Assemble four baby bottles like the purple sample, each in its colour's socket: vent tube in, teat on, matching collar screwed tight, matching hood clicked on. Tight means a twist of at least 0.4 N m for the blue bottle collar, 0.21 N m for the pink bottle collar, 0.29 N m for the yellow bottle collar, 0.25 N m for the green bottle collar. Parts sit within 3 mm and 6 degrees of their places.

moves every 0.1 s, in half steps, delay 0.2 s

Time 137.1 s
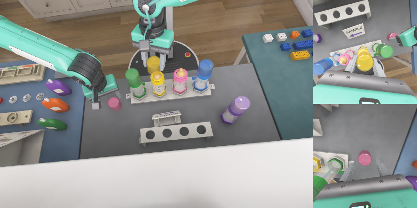C566 R440653322500600500406500465065e361569359 L489619336494598483406500534047e579531341

hold
L504498501
R504496501 L508498502
hold
hold
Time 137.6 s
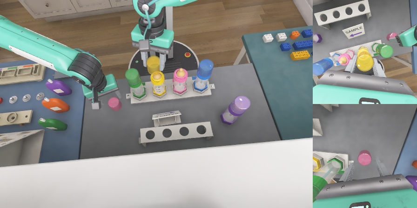C566 R440653322500600500406500466065e361569359 L489619336494598483406500534047e579531341

L501500502
hold
R501502502 L501504502
R501522502 L503526503
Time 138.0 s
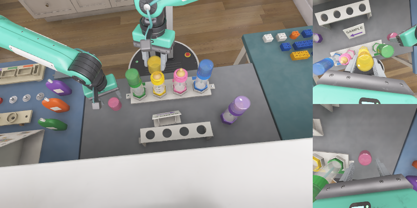C566 R440652322500600500406500466065e361569359 L490619336494598483406500534047e580531341

R501542502 L503548503
R501550502 L504554501
R501546502 L502548500
R501532502 L501536502
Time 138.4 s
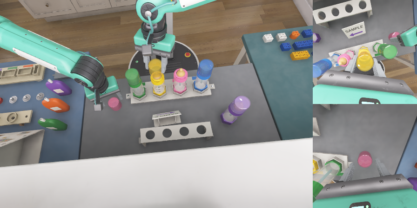C566 R440657322500600500406500466065e362571359 L490625336494598483406500534047e580535341

R501516502 L501522504e494510499
L503510503e496500499
Le500504500
R500498500500500500475
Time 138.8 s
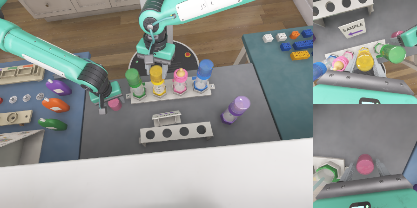C566 R440665322500600500406500466065e364574359 L490632336494598482406500534048e578540340

hold
R502498500
hold
hold
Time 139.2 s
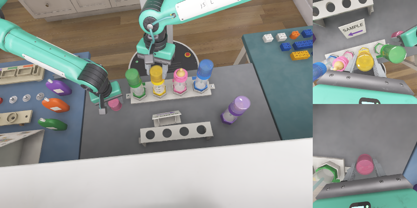C566 R440665322500600500406500465047e364574359 L490632336494598482406500534049e578539340

R501498502500500500493
R501498502500500500504
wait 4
L501496502
L501484502
L501482502
hold
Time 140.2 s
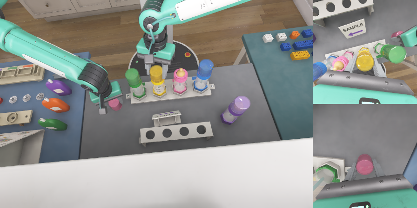C566 R440665322500600500406500465047e364575359 L490632336494598482406500534049e578539340

hold
hold
L501506502
L501512502
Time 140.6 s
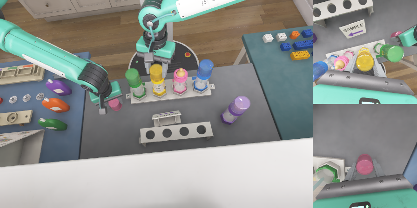C566 R440665322500600500406500465047e364574359 L490630336494598482406500534049e579538340

L501510502
L501502502500500500517
hold
hold
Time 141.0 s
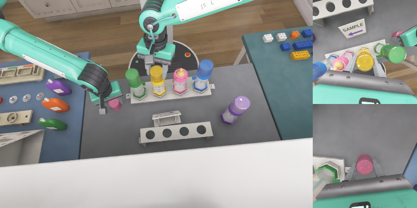C566 R440665322500600500406500465047e364574359 L490632336494598483406500534049e578539340

hold
R502494500
R502476500
R502452500 L501496502
R511418499 L501478502
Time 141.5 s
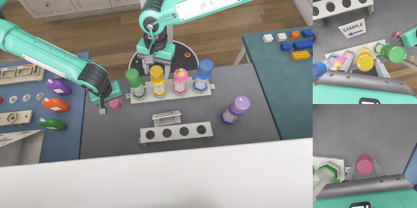C566 R440665322500600500406500465047e364574359 L490632336494598483406500534066e578539340

R524390494 L503454503
R547382485 L512422503502500500500e521450507
R569392480 L524398504e531432514
R594412472 L553400503504500499500e563432526
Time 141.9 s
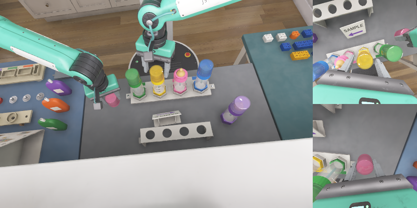C566 R443649321500600500406500466047e362568358 L490627336494598483406500534066e579537341

R609430468 L586418503507500498515e585446540
R620442475 L611446501507500498500
R624448490 L623472504507500498500
R620448514 L629486504507500496500
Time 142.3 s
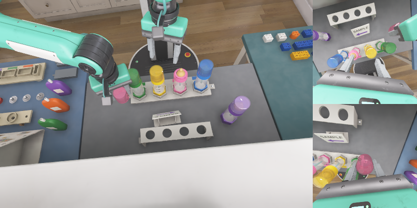C566 R461629315500600500406500466047e375564346 L501607336495599485406500534066e592523346

R614448537 L629490504507500496500e606492578
R606450562 L627490503507500496500e595496582
R598456578 L625488503507500496500e590502587
R593474588 L625490503507500496500e579506588
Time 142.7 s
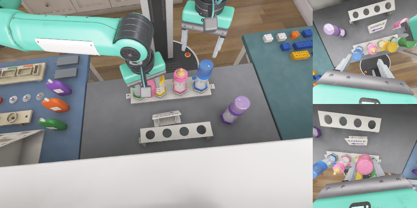C566 R486619316500600500406500466047e396562334 L528603336496599491406500534081e616520361

R585496587 L625492503507500498500e572508592
R558524564 L625498503507500498500e562512590
R529542534 L619504501507500496500
R507532512 L588518502
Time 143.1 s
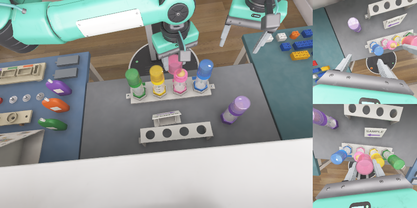C566 R507613333499600500406499466047e416563330 L555601336498600496406499534081e635521381

R500512502 L553528501503500497500
L525520500
hold
hold
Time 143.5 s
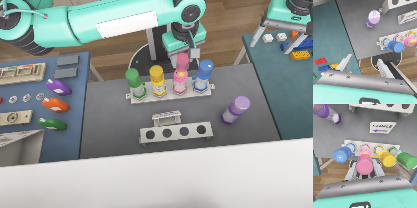C566 R511619337500600500406500466047e420566331 L574605336499600500406499534081e643525395

R497498503 L497498503
hold
hold
R496498501 L496498501
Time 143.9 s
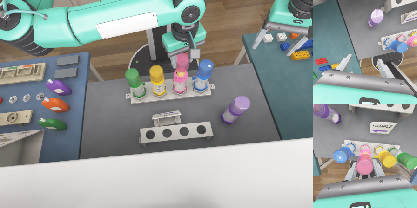C566 R512619337500600500406500466047e420566330 L576606336500600500406500534081e643526395

R494500500 L494498500
L493498502
hold
hold
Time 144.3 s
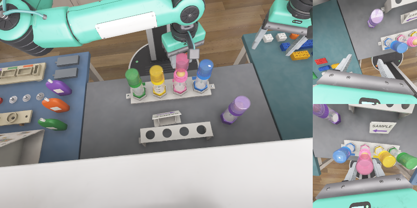C566 R511620337500600500406500466047e419566331 L575606336500600500406500534081e643526395

L498498501
R500508502
R500532502
R500550502
R498552501
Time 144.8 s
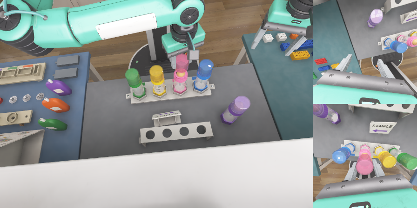C566 R511621337500600500406500466047e419567331 L575606336500600500406500534081e643526395

R498544501
R498532501
R498518501
hold
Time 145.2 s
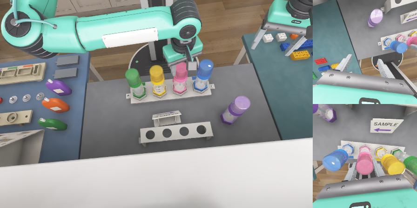C566 R511632337500600500406500466047e419572332 L575606336500600500406500534081e643526395

hold
R498498501
R498486501
R500484502
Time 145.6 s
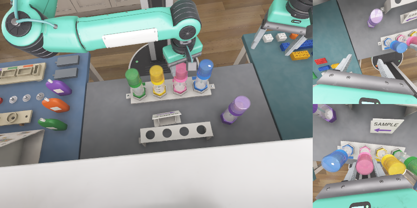C566 R511632337500600500406500466048e419572332 L575606336500600500406500534081e643526394

R499486504
hold
R498496501
hold
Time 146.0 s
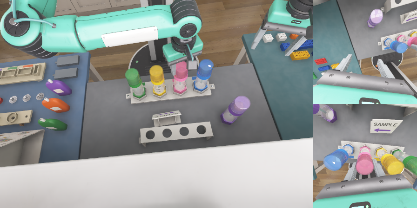C566 R511630337500600500406500466048e419571332 L575606336500600500406500534081e643526395

R498500501
R500506502
R500512502
R498508501
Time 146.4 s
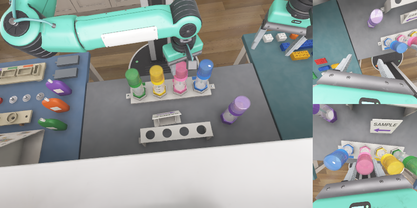C566 R511630337500600500406500466048e419571332 L575606336500600500406500534081e643526395

R498502501500500500517
hold
hold
hold
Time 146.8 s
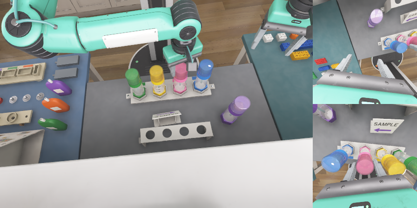C566 R511632337499600500406499466063e419572332 L575606336500600500406500534081e643526395

R498494501
R497480503
R498458501
R495428495
R489410485
